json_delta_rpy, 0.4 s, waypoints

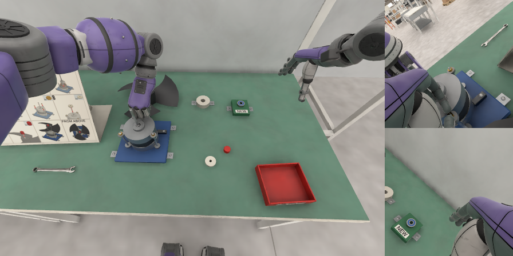R 528 -265 209, 0 0 -100, 97 23 0, 96, tips 15 -12 123, 21 106 124, 4 106 125, -13 107 122. L 473 207 92, 6 5 -100, 99 -14 5, 0, tips 18 -34 106, 19 -55 108, 6 -43 73, -10 -40 65. Base. Head 4 55. Camera 115 5 537, 57 4 -82, 8 -100 0

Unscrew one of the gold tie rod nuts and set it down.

{"right": {"position": {"x": -0.1, "y": 0.2, "z": 0.3}, "thumb": {"thumb_x": -0.1, "thumb_y": 0.1, "thumb_z": 0.0}, "index": {"index_x": 0.0, "index_y": -0.1, "index_z": 0.0}, "middle": {"middle_x": 0.0, "middle_y": -0.1, "middle_z": 0.0}, "ring": {"ring_x": 0.0, "ring_y": -0.2, "ring_z": 0.1}}, "left": {"position": {"x": 2.8, "y": -0.5, "z": -0.6}, "rotation": {"roll": -0.1, "pitch": -0.5, "yaw": 43.7}, "thumb": {"thumb_x": 0.0, "thumb_y": -7.0, "thumb_z": -3.0}, "index": {"index_x": 0.8, "index_y": 7.0, "index_z": -3.9}, "middle": {"middle_x": 0.0, "middle_y": 0.0, "middle_z": -4.2}, "ring": {"ring_x": 0.0, "ring_y": 0.0, "ring_z": -4.2}}, "base": {"forward": 0.0, "left": -0.1, "turn_left": 0.0}}
